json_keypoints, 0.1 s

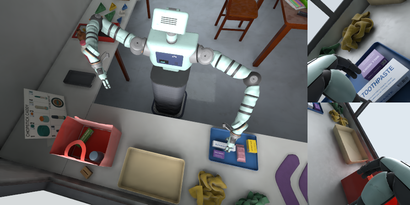R 373 -352 383, 0 0 -100, 84 54 0, 73, tips 13 -4 105, 18 82 106, 4 82 105. L 518 509 71, 0 0 -100, -100 -1 0, 60, tips 13 -3 105, 17 -76 106, 3 -75 105. Base. Camera 789 135 1183, -39 -17 -91, -26 96 -7
{"right": {"points": [372.8, -352.5, 503.1, 333.4, -377.3, 383.1, 411.8, -327.3, 383.0], "thumb": [13.1, -3.6, 104.5], "index": [18.0, 81.9, 105.6], "middle": [3.6, 82.1, 104.8]}, "left": {"points": [518.5, 508.9, 190.8, 478.5, 508.2, 70.9, 558.5, 508.9, 70.8], "thumb": [12.6, -2.7, 104.9], "index": [17.2, -75.7, 105.7], "middle": [3.4, -75.0, 105.3]}, "base": [0.0, 0.0, 0.000]}

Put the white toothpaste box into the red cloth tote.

{"right": {"points": [373.2, -352.0, 503.1, 333.8, -376.8, 383.1, 412.0, -326.9, 383.0], "thumb": [13.0, -3.4, 104.6], "index": [17.9, 82.1, 105.9], "middle": [3.7, 82.2, 104.8]}, "left": {"points": [518.8, 508.8, 168.9, 481.4, 508.2, 48.9, 556.2, 508.9, 48.9], "thumb": [12.5, -4.6, 104.9], "index": [17.2, -72.9, 105.7], "middle": [3.4, -70.1, 105.3]}, "base": [-0.1, 0.0, 0.000]}
